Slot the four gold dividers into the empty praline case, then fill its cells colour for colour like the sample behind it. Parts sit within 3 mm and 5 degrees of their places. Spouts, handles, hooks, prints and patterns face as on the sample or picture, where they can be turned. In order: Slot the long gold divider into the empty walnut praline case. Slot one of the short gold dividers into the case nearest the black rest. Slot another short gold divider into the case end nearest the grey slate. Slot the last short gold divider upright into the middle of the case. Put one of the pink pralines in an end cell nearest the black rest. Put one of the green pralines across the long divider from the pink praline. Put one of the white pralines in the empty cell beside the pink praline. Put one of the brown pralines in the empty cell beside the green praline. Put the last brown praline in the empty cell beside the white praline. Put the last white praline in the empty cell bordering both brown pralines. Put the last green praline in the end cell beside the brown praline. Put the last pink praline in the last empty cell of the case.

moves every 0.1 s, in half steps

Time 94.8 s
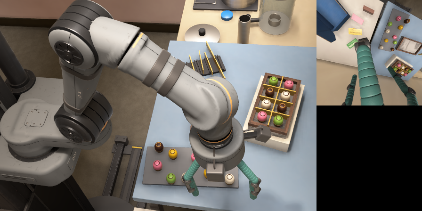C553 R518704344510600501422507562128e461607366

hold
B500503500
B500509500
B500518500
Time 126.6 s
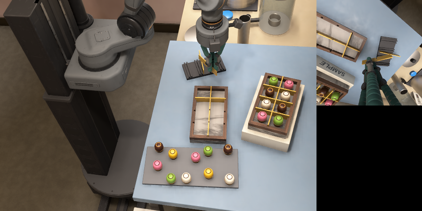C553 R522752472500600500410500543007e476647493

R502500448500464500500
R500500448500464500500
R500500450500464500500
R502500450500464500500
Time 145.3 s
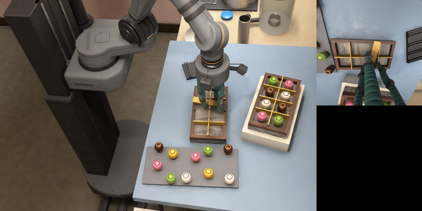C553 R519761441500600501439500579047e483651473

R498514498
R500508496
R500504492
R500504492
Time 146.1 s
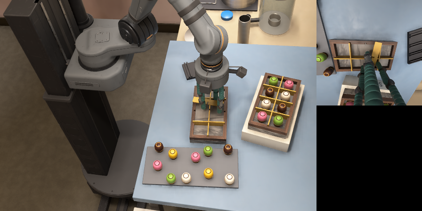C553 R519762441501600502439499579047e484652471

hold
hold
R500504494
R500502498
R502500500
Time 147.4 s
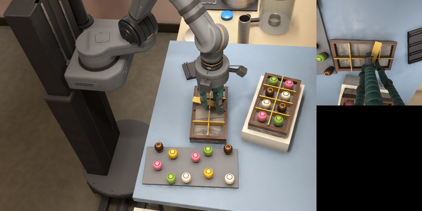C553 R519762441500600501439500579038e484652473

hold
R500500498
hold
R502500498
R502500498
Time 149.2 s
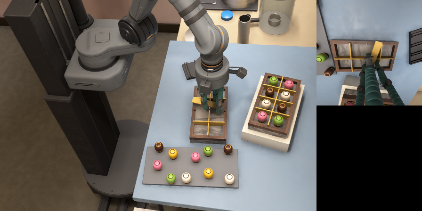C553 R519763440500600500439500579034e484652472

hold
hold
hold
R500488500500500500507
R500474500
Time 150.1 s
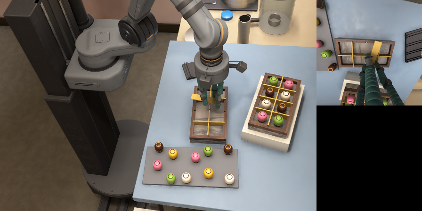C553 R519757440501600500435500576033e482650474

R500500500500448500500
R500500500500436500500
R500500500500426500500
R500500500500420500500
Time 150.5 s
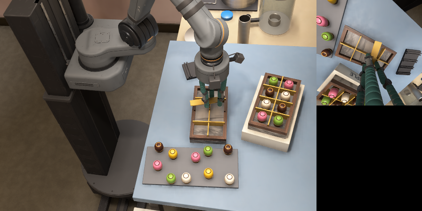C553 R519757440500600500408500539033e481650473

R500500500500416500500e500500500
R500500500500416500500
R500500500498416500500
R500500498498416500500
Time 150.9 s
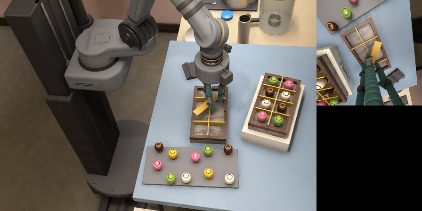C553 R519757440500600500403500478033e481650473

R500500500500422500500
R500500500502428500500
R500500500500438500500
R500500502500448500500
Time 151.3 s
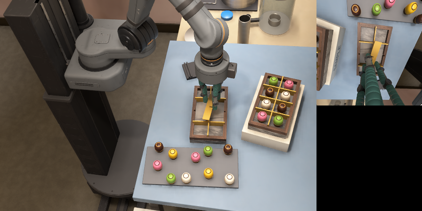C553 R519757440500600500428500431033e480649471

R496500508500462500500
R491500518500472500500
R485500526500474500500
R481500533500470500500
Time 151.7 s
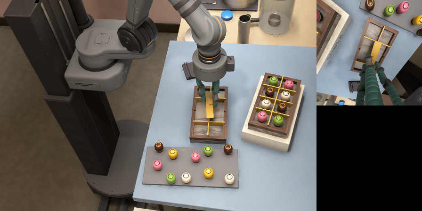C553 R518757443501600500445500416033e478648473

R479500535500466500500
R481500537500466502500
R481500537500466502500
R481502535500466502500
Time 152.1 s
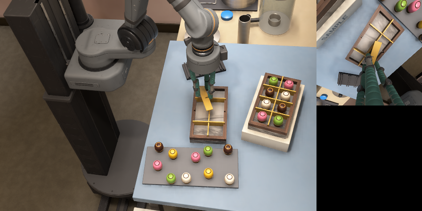C553 R513757451500600500471500404033e473646478

R479500535502466500500
R479500535502466500500
R481500535500466500500
R481500537500466502500
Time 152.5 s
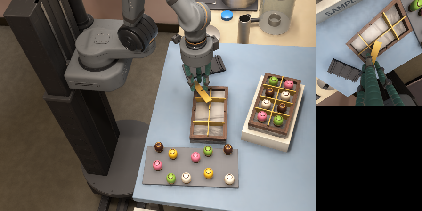C553 R508757459501600500496500400033e468645483

R481500537500466502500
R481502535500466500500
R481506531502468500500
R483512529502472500500
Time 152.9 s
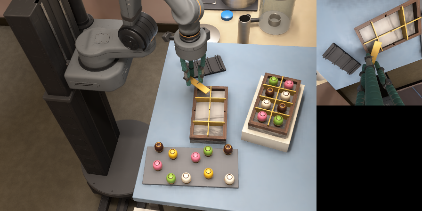C553 R505757466501600499519499402033e463645487

R491516518500484500500e508500514
R498518508500494502500e521502517
R500512502e518502509
Re506500504
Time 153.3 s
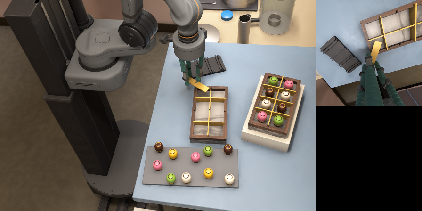C553 R503761469500600500529500404033e465645489

hold
hold
hold
hold
hold
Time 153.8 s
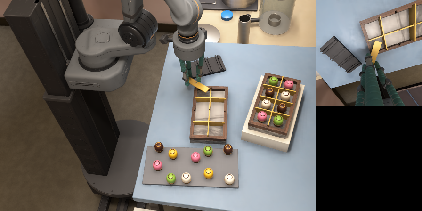C553 R503761469500600500529500404033e465645489

R500506500
R500512500e514502504
R500516502e516502507
R500514502e514502504
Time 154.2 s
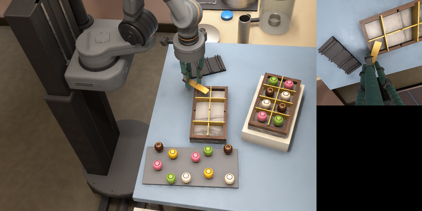C553 R503763469500600500529500404033e468646490

R500512500e512500502
R500508500e510500502
R500504500
R500502500
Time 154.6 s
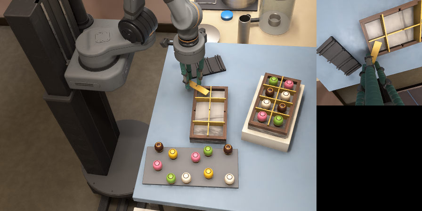C553 R503765469500600500529500404033e470646490

hold
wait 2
R500500500500500500510
R500500500500500500508
hold
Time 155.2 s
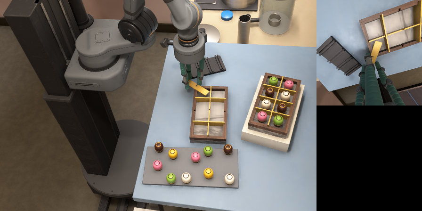C553 R503765469500600500529500404041e470646490

hold
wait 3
R500496500
R500492500e496500512
R500486500e493500516
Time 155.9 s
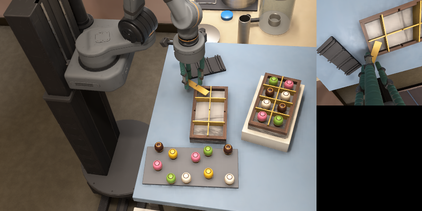C553 R503764469500600500529500404041e469646491

R500482502e487498516
R500478500e485498516
R500480498e488498514
R500484500e492498510
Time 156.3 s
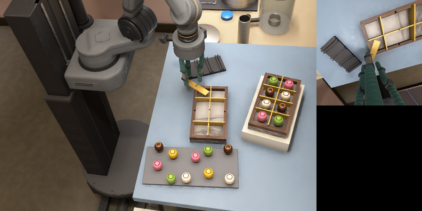C553 R503759469500600500529500404041e467646494

Re496500506
R500498500
hold
hold
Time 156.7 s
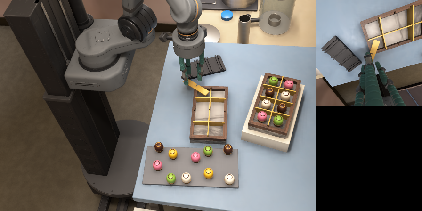C553 R503758469500600500529500404041e466646495

R500490500
R500480500504504500483
R498482500512512502500
R496490498518518507500
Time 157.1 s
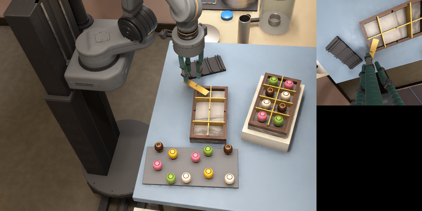C553 R503755469499600505523506403033e465645494

R496498496522524507500
R494500498526526507500
R494500498526526507500
R496500498524526507500
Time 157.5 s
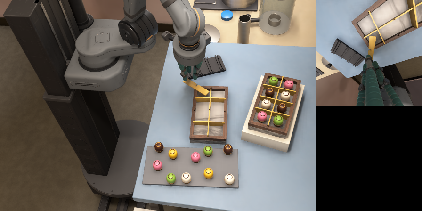C553 R501755469496598522506522403024e470646485

R494500498524528509500
R494500498526528509500
R494500498526526507500
R496500498524526507500
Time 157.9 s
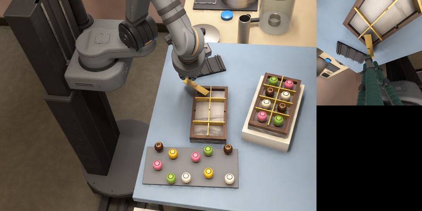C553 R500755468497591542483541410024e474648473

R496498498524526507500
R496498498524526507500
R494500498524526507500
R496500498524528507500
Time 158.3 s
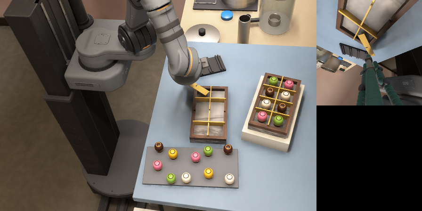C553 R499755468501583556466553422024e476650461

R496498498526528507500
R496498496526526509500
R496498496524526509500
R496498496524526507500
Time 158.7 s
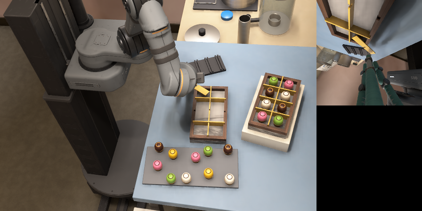C553 R499754467511570571446564445024e476654449

R496498498524526507500
R496498496524526507500
R498498496524526507500
R496498496524526507500e483530457
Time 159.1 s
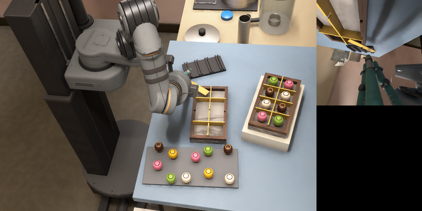C553 R498754466522557579434569469024e473659437

R496498496524528509500
R496498496524526509500
R498498494524526507500
R498498494524526507500
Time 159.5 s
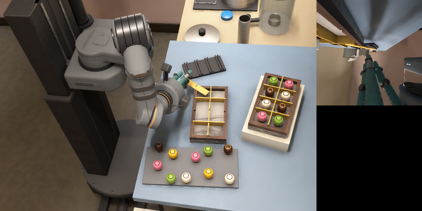C553 R497753465536544582427568496024e468665427

R496498496524526509500
R496498494524526509500
R498498492524526507500
R498498494524526507500
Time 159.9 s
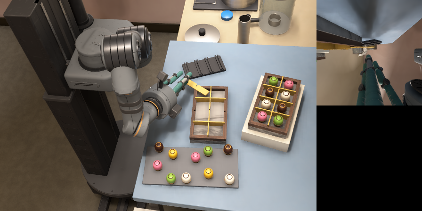C553 R497753464548533581425563519024e461671418

R496498494524528509500
R496500494524526509500
R496502494522524507500
R498504494518520507500
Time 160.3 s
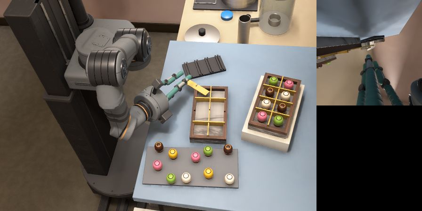C553 R496753463564521574428552547024e451678412

R498512496512512504500
R500518500
R500514500500502500500
hold
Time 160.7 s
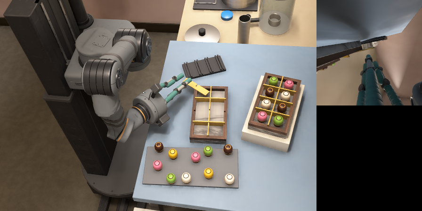C553 R496756463566518573430549551024e447683409

R500500500
hold
hold
hold
hold
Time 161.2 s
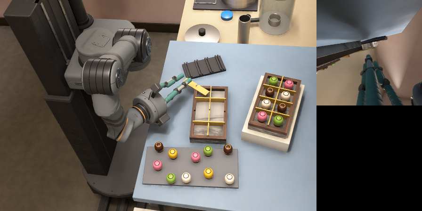C553 R496756463566519572430549551024e447682409

R500510502
R500520502
R500528502
R500530502
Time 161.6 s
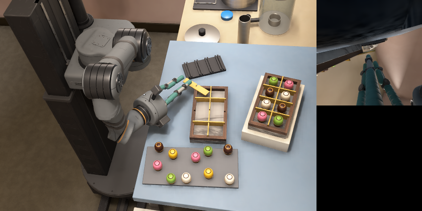C553 R496759463566518573430549551024e446686407

R500528504
R502524502
R500514502
R500506500
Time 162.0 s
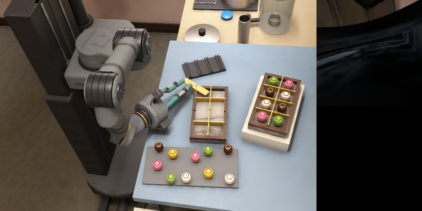C553 R496764464566518573430549551024e446691406

hold
hold
R500500500
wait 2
R504502504
R508504506
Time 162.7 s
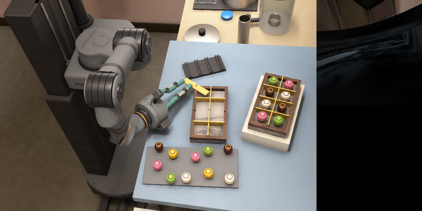C553 R496765464566519572430550551024e446691406

R510504508
R510502508
R510502510
R508504510
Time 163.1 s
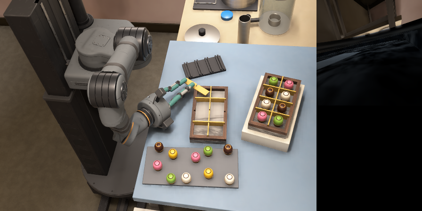C553 R498765466566519573430550551024e448692406

R508504508
R506502506
R504500504
hold
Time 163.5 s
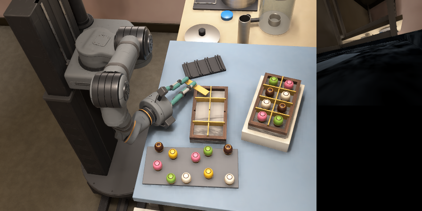C553 R500766467566519572430549551024e450693407

hold
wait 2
R500500500500500500476
hold
hold
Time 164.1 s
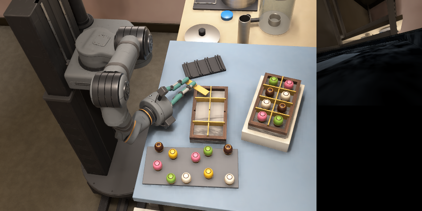C553 R500766467566519572430549551017e450693407

hold
hold
hold
R498504500500500502500
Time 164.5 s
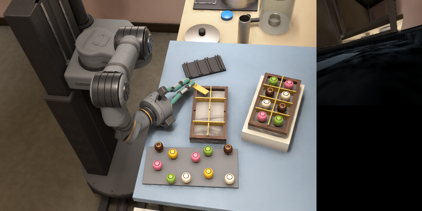C553 R500765467567518572430550552009e450693407

hold
hold
hold
hold
hold
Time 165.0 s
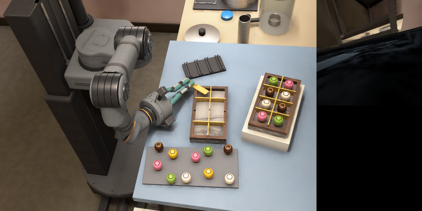C553 R500765467567518572430549552008e449693407

hold
hold
R498490500
R500476500
R500460500498500502500
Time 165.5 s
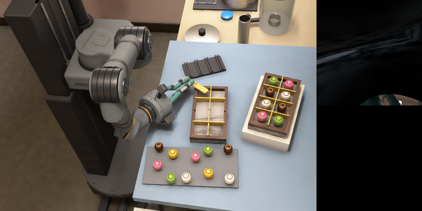C553 R500762467566520572430549551008e450690408

R500456498496498502500
R504464490486494506500
R509478484478490509500
R511488482472488511500e544428574
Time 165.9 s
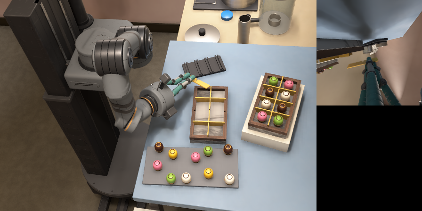C553 R501755465561533572424551541008e455674417

R509494478470488513500
R509498478469488515500
R509500476469488515500
R509500476470488513500
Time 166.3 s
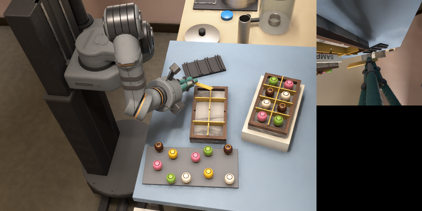C553 R503755460549556567415549521008e463661434

R509498478470488513500
R509498476467488515500
R509498476467486515500
R509498476470486513500
